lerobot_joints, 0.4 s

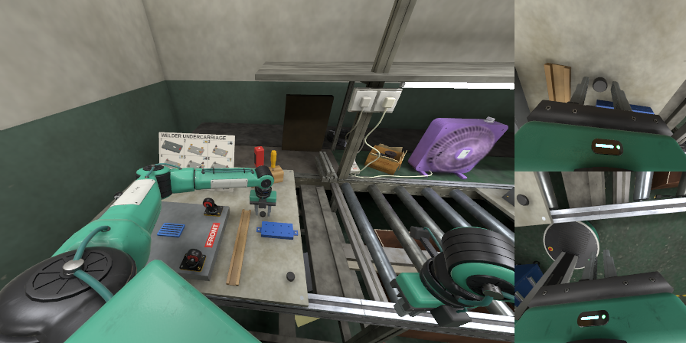R joints 95 48 -96 135 -89 87 56, 382 -180 185, 0 0 -100, 51 -86 0, 13. L joints 64 50 -80 96 73 -82 72, 578 279 21, 0 0 -100, 43 -90 0, 44. Torso joints 612. Base. Camera 116 31 642, 69 41 -59, 51 -86 0
{"right_j1.pos": 95.1, "right_j2.pos": 48.4, "right_j3.pos": -96.1, "right_j4.pos": 135.5, "right_j5.pos": -88.9, "right_j6.pos": 86.6, "right_j7.pos": 56.4, "right_grip.pos": 12, "left_j1.pos": 64.4, "left_j2.pos": 49.6, "left_j3.pos": -80.2, "left_j4.pos": 96.3, "left_j5.pos": 73.3, "left_j6.pos": -81.7, "left_j7.pos": 71.6, "left_grip.pos": 40, "t1.pos": 611.7, "forward.pos": 0.0, "left.pos": 0.0, "turn_left.pos": 0.0}

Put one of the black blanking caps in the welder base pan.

{"right_j1.pos": 95.1, "right_j2.pos": 48.4, "right_j3.pos": -96.1, "right_j4.pos": 135.5, "right_j5.pos": -88.9, "right_j6.pos": 86.6, "right_j7.pos": 56.4, "right_grip.pos": 12, "left_j1.pos": 64.5, "left_j2.pos": 49.6, "left_j3.pos": -80.2, "left_j4.pos": 96.3, "left_j5.pos": 73.3, "left_j6.pos": -81.7, "left_j7.pos": 71.6, "left_grip.pos": 14, "t1.pos": 611.7, "forward.pos": 0.0, "left.pos": 0.0, "turn_left.pos": 0.0}
